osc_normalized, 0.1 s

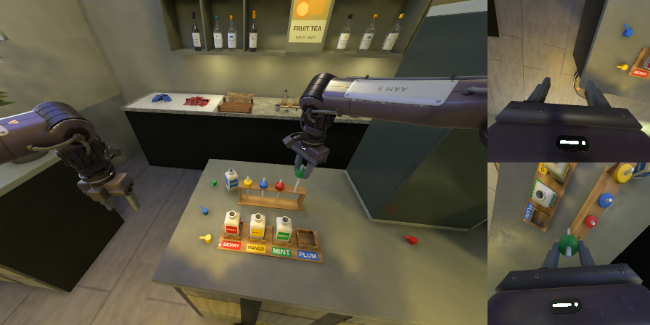R 572 -205 262, 1 0 -100, 89 46 1, 35. L 456 380 221, 0 0 -100, 1 -100 0, 72. Base. Camera 143 2 648, 78 0 -63, 0 -100 0

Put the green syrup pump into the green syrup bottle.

[-0.128, 0.065, 0.004, -0.002, -0.006, 0.064, 0.53, 0.000, 0.000, 0.000, 0.000, 0.000, 0.000, -0.30, 0.000, 0.000, 0.000]
